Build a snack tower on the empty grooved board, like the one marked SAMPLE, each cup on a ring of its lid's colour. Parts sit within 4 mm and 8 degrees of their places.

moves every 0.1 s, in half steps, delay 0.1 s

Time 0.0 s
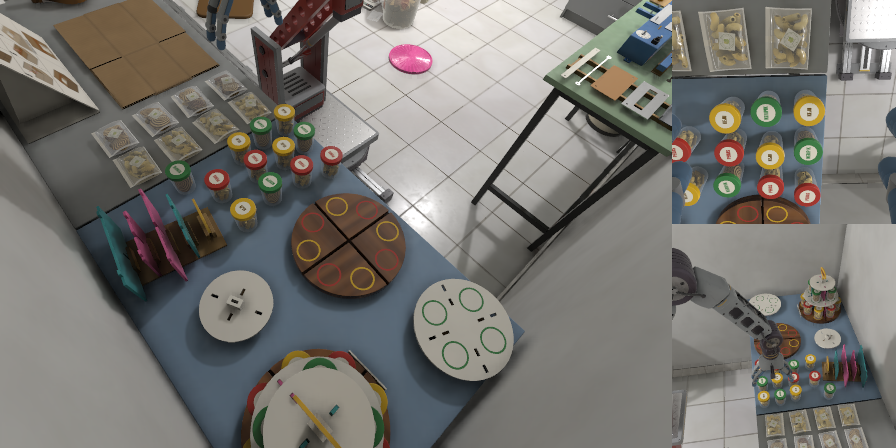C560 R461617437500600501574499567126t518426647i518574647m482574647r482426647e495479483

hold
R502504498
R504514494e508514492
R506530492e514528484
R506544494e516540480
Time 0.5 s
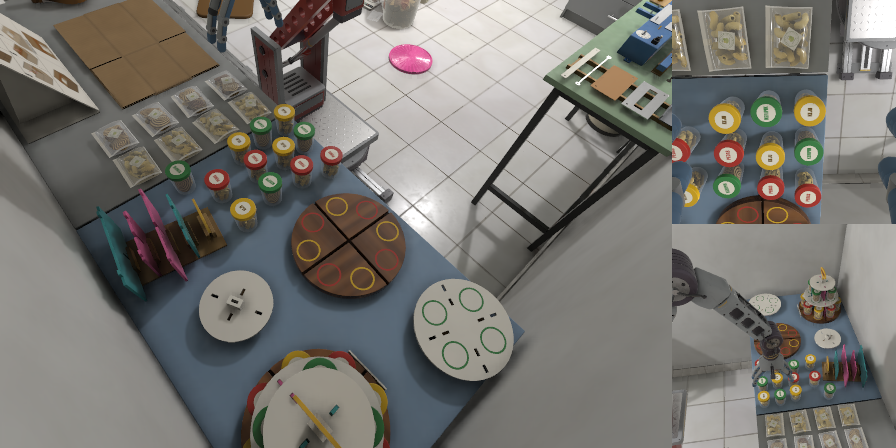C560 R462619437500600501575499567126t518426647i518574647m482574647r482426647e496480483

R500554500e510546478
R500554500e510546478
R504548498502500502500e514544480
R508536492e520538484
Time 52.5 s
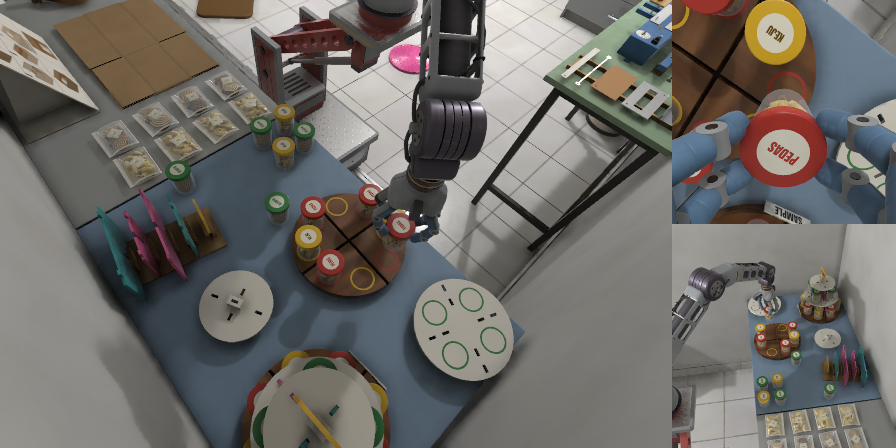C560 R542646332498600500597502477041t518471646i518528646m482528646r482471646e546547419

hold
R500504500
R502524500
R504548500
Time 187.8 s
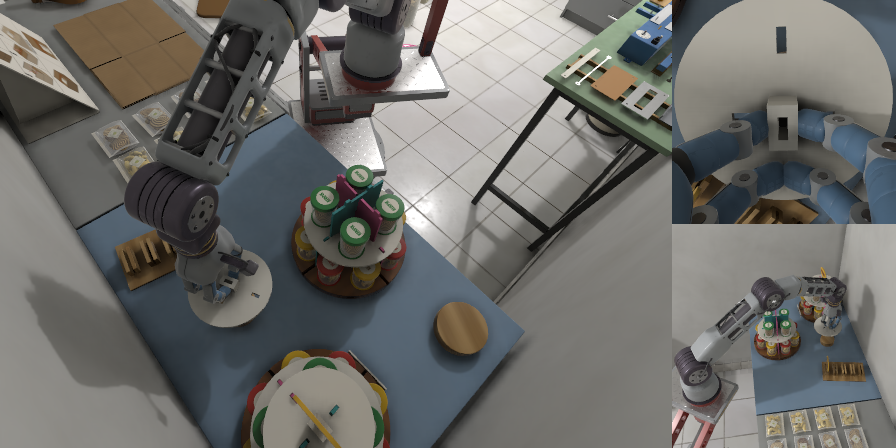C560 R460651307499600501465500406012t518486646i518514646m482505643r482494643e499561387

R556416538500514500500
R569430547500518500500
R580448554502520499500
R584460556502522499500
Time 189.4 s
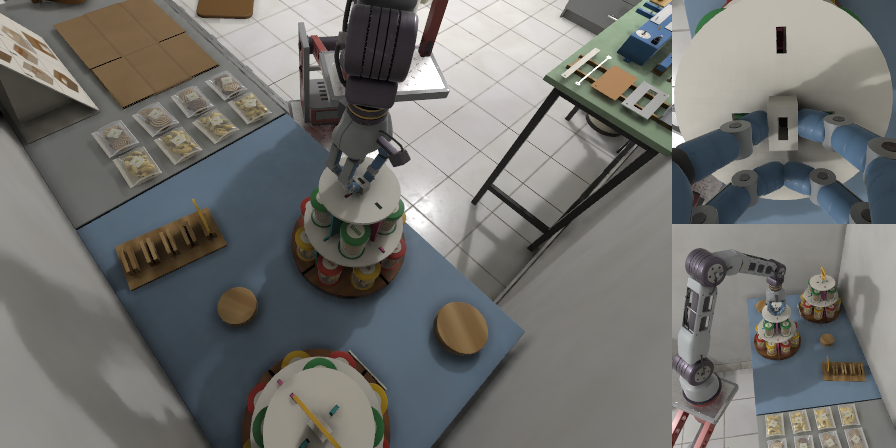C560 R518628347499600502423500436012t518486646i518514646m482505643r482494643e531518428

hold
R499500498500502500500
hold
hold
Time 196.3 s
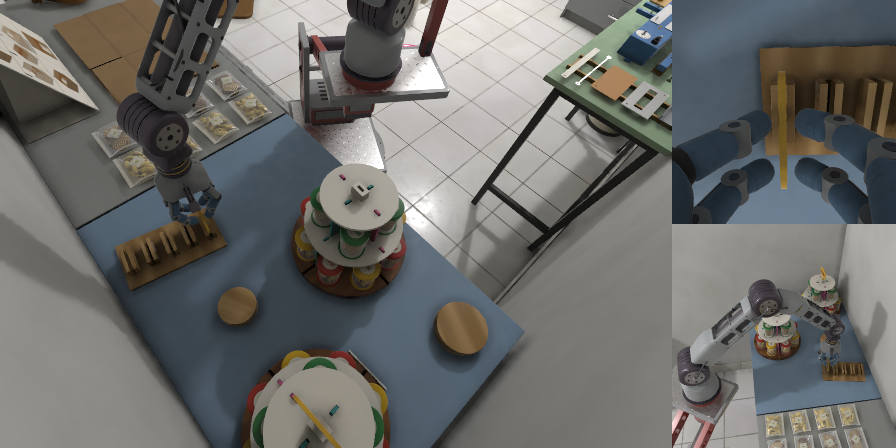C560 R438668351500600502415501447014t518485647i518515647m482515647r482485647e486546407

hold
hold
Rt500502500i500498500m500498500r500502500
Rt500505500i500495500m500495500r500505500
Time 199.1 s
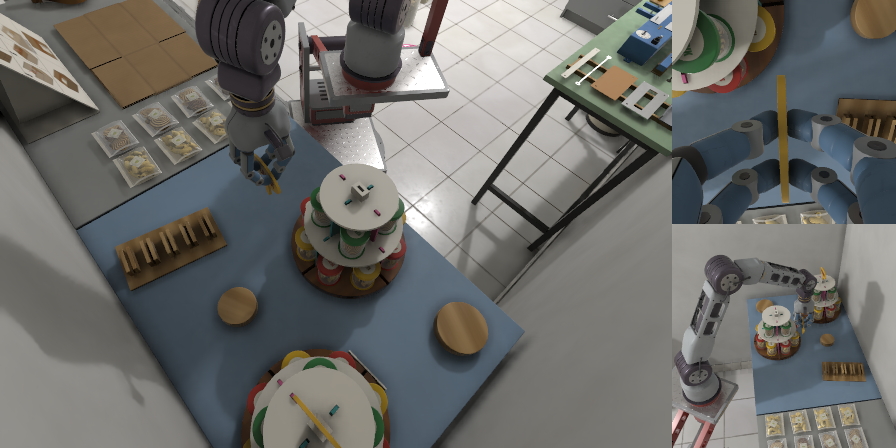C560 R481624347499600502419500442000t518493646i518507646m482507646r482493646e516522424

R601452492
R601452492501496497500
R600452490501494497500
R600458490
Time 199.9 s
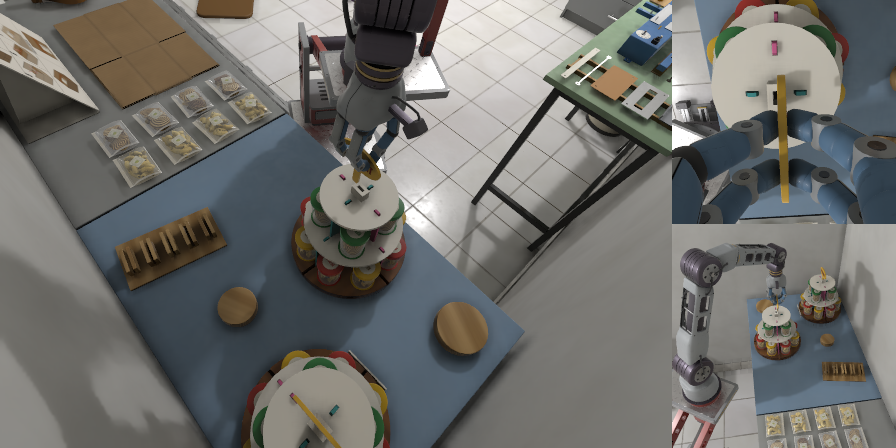C560 R520610343498600502423500437000t518493646i518507646m482507646r482493646e532516432

hold
hold
hold
R500504500499500498500
R500508500497502499500
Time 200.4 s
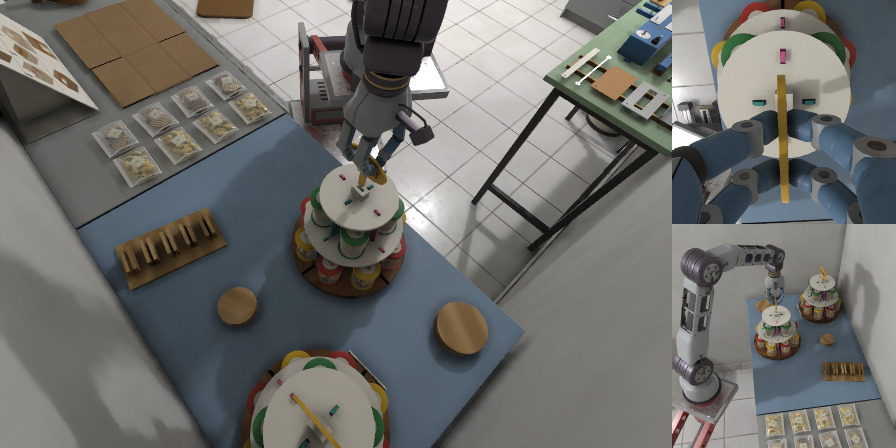C560 R521612343499600502423500437000t518493646i518507646m482507646r482493646e533517431

hold
hold
hold
hold
R500502500497500499500
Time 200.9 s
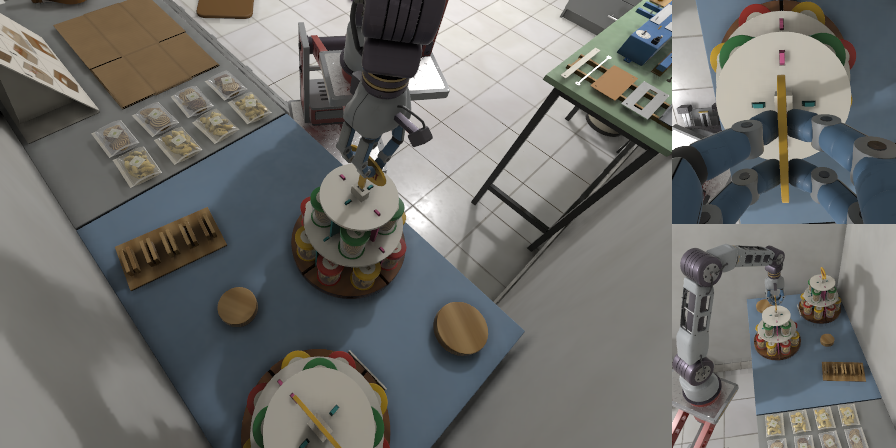C560 R521613343499600501422500437000t518493646i518507646m482507646r482493646e533517431

hold
hold
hold
R500504500
R500508500
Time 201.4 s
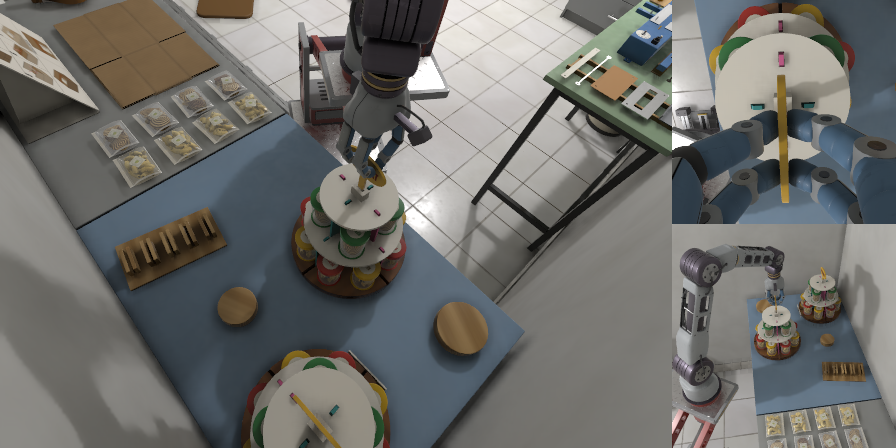C560 R521613343499600499422499437000t518493646i518507646m482507646r482493646e533516432

R500510500
R500510500
R500510500
R500510500
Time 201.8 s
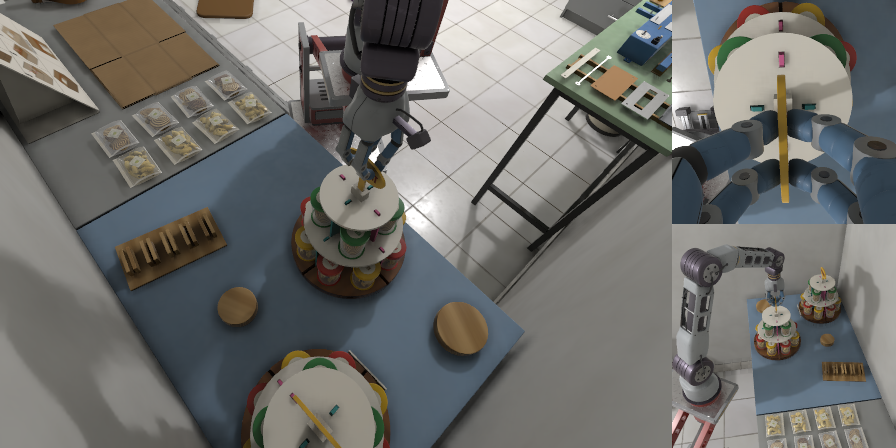C560 R521614343499600500422499437000t518493646i518507646m482507646r482493646e533517431

R500510500
R500510500
R500510500
R500510500
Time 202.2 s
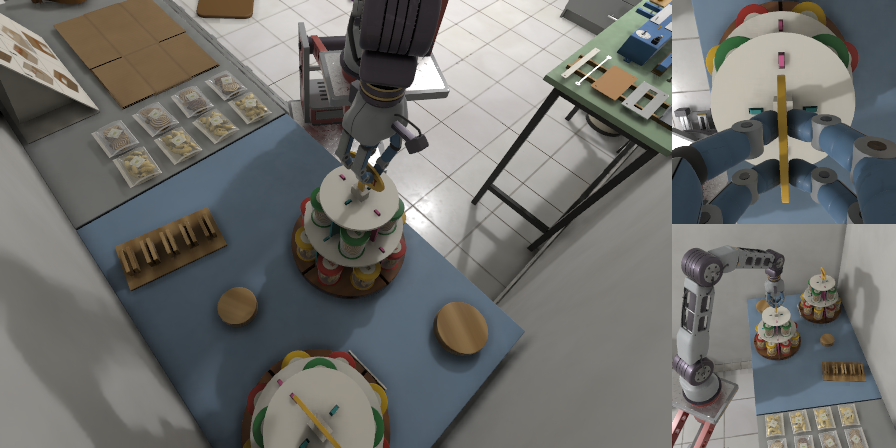C560 R521617343499600500422499437000t518493646i518507646m482507646r482493646e533517430

R500510500
R500508500
R500506500
hold
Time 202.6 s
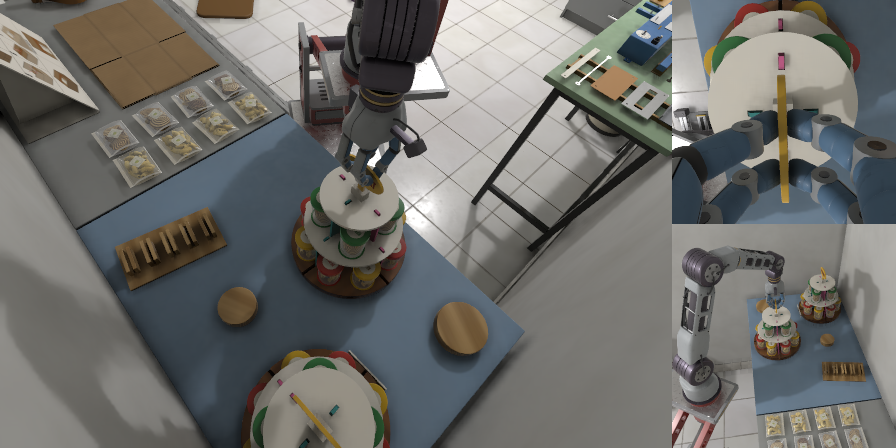C560 R521619343499600499422499437000t518493646i518507646m482507646r482493646e533517430

hold
Rt500514493i500479489m500480490r500520490
Rt500500501i500499500m500499500r500501500
Rt500499500i500501500m500501500r500499500
hold
Rt500500499i500500499m500500499r500500499
Rt500499499r500500499
Rt500495500i500504500m500504500r500496500
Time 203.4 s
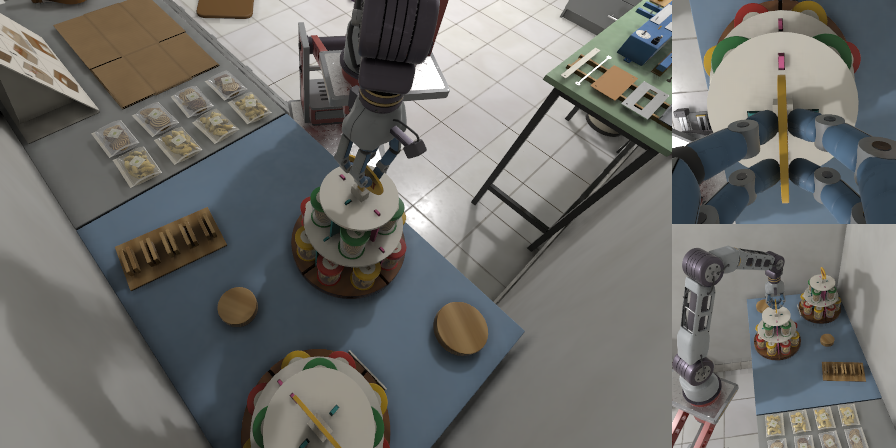C560 R521619343499600499422499437003t518490646i518509646m482510646r482490646e533517430

Rt500490500i500511500m500510500r500490500
Rt500487500i500514500m500513500r500487500
Rt500492500i500510500
Rm500506501r500495501
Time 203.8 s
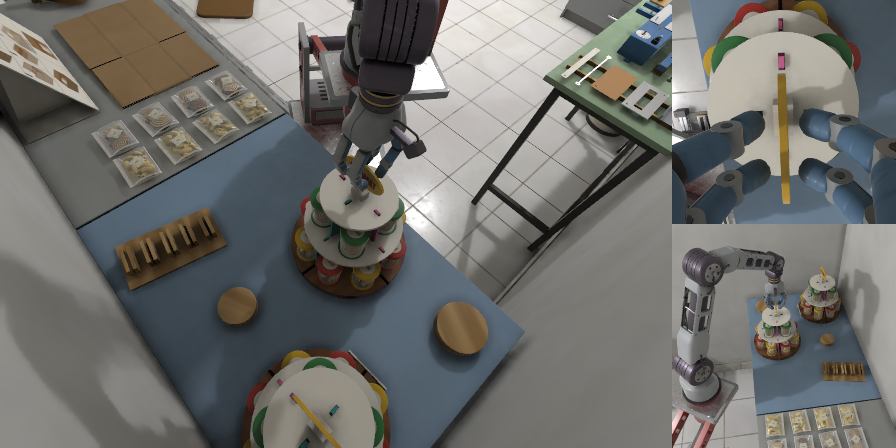C560 R521619343499600499422499437025t518479646i518520646m482519646r482480646e533517430

Rm500502501r500498501
R500488500
R500466500
R501442502t500500501
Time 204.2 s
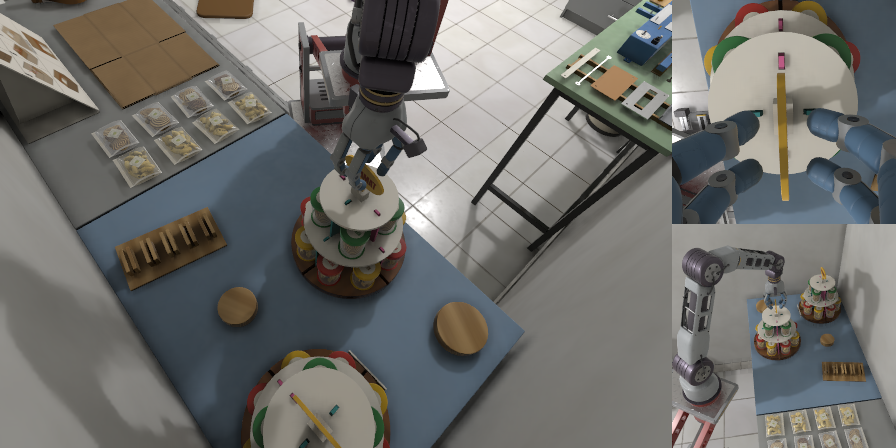C560 R521618343499600500422499437030t518477646i518523646m482523647r482477647e533517430

R501422506
R503420524
R506436552
R510460576
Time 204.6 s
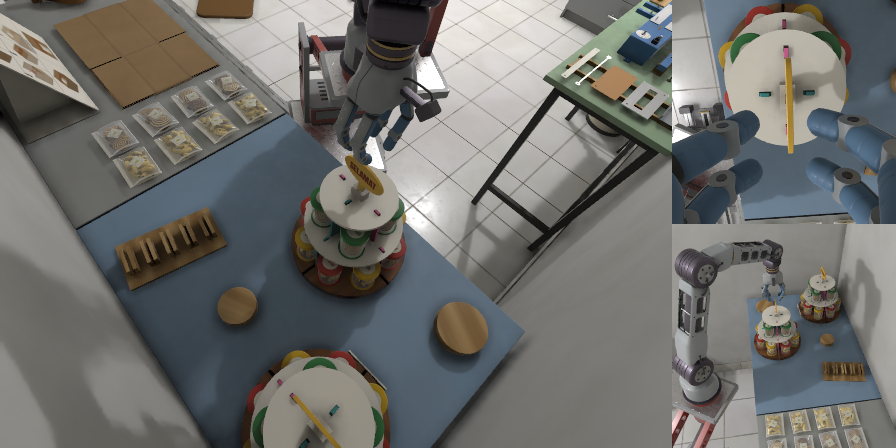C560 R522603346499600499422499437030t518477647i518523646m482523647r482477647e533515436

R511482590
R510496585
R509502572
R507502545
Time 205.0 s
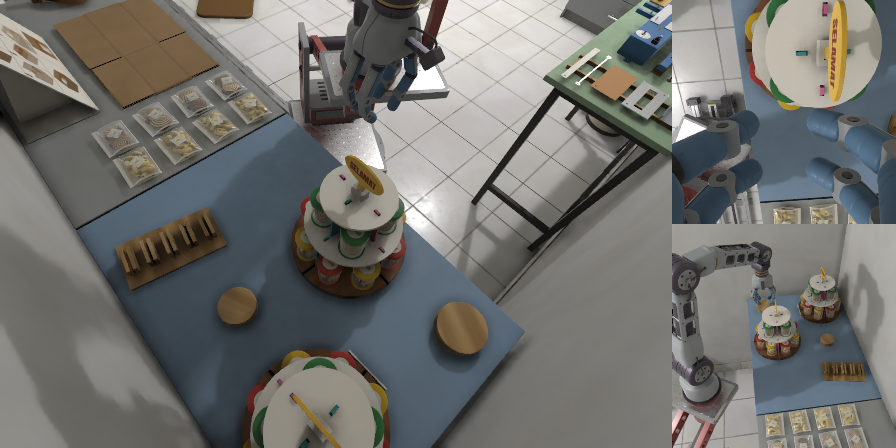C560 R524599364499600499422499437030t518477647i518523646m482523647r482477647e536511453

R504500521
hold
hold
hold
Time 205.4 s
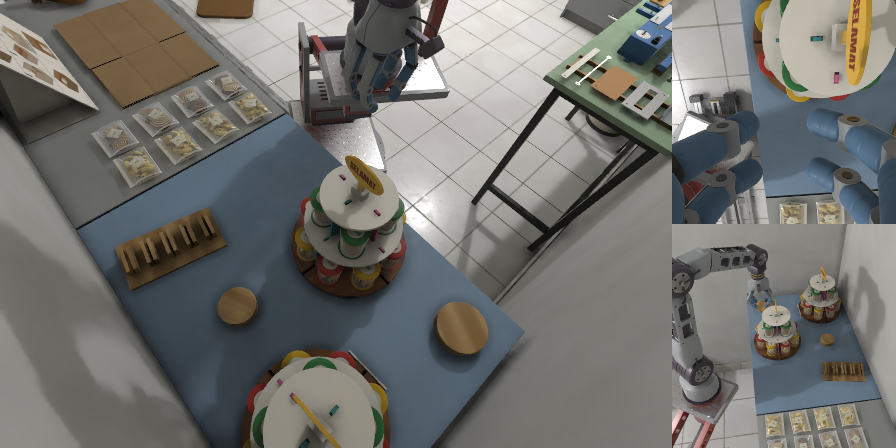C560 R525599368499600499422499437030t518477647i518523646m482523647r482477647e536510459

hold
hold
hold
hold
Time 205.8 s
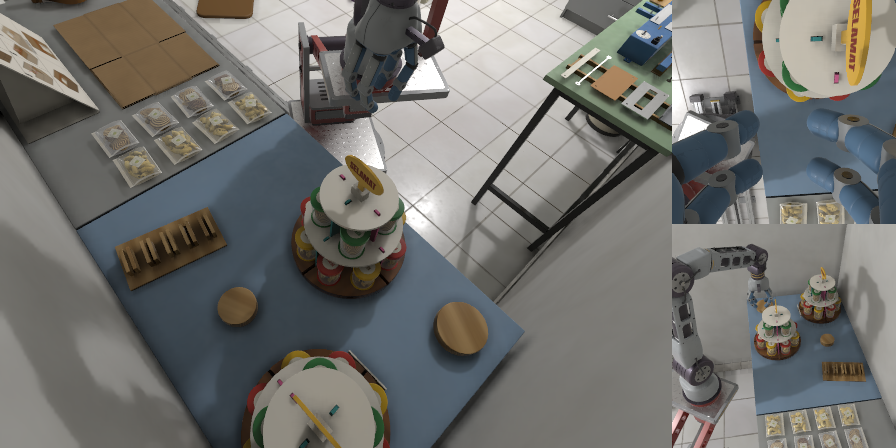C560 R525599368499600499422499437030t518477647i518523646m482523647r482477647e536510459

hold
hold
hold
hold
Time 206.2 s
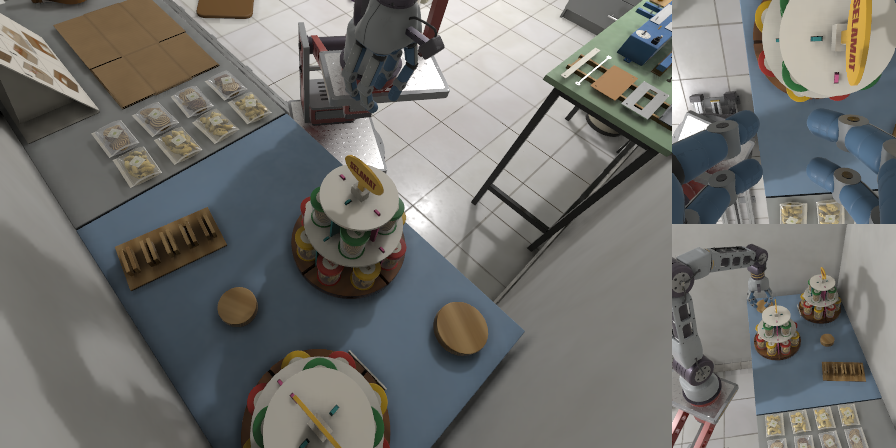C560 R525599368499600499422499437030t518477647i518523646m482523647r482477647e536510459

done
